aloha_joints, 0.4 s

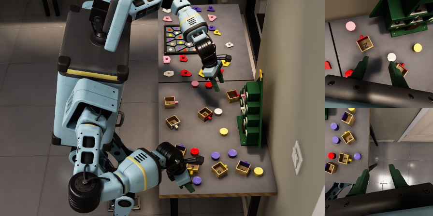R joints 75 96 -71 134 76 -63 27, 349 -401 200, 34 8 -94, 25 -97 0, 50. L joints 106 42 -112 106 68 -54 48, 516 173 129, 34 -16 -93, -42 -91 0, 51. Torso joints 491. Base. Camera 283 -1342 1639, -1 67 -74, 100 -1 -3
[1.847, 0.727, -1.952, 1.846, 1.186, -0.938, 0.840, 0.46, 1.315, 1.678, -1.238, 2.344, 1.327, -1.099, 0.476, 0.46, 0.491, 0.000, 0.000, 0.000]

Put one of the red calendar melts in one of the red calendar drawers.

[1.813, 0.871, -2.034, 1.776, 1.374, -0.862, 0.303, 0.46, 1.315, 1.678, -1.238, 2.344, 1.327, -1.099, 0.476, 0.46, 0.491, 0.000, 0.000, 0.000]
